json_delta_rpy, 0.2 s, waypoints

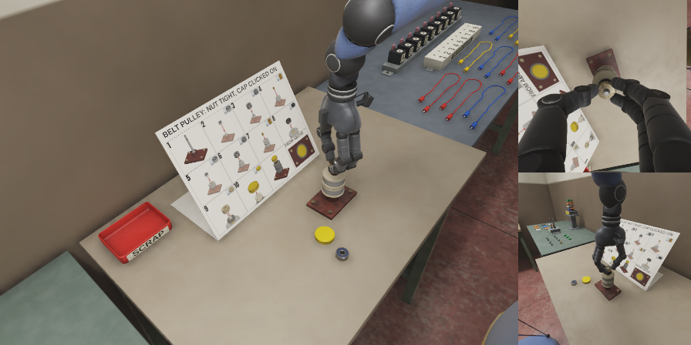R 593 -246 140, 1 0 -100, -89 47 0, 19, tips 0 -21 176, 15 20 178, -15 21 178. Base. Camera 276 385 743, 49 -55 -67, -78 -62 -7

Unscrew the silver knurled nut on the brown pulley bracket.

{"arm": {"position": {"x": -0.7, "y": 1.3, "z": 0.5}, "rotation": {"roll": -0.5, "pitch": -0.1, "yaw": 24.5}, "grip": 0.02, "thumb": {"thumb_x": 0.0, "thumb_y": 14.8, "thumb_z": -5.9}, "index": {"index_x": 0.0, "index_y": -12.0, "index_z": -4.6}, "middle": {"middle_x": 0.0, "middle_y": -10.6, "middle_z": -3.7}}}
